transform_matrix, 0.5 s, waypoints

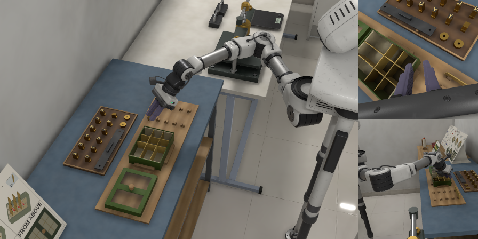R 796 114 94, 41 49 -77, 76 -64 0, 20. Camera 213 1261 1314, 27 -67 -70, -93 -38 0
matrix: 0.496 0.764 0.412 0.796 0.589 -0.645 0.487 0.114 0.638 0.001 -0.770 0.094; gripper: 0.020

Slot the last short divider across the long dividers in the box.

matrix: 0.053 0.997 0.052 0.830 0.762 -0.074 0.644 0.031 0.646 0.005 -0.764 0.094
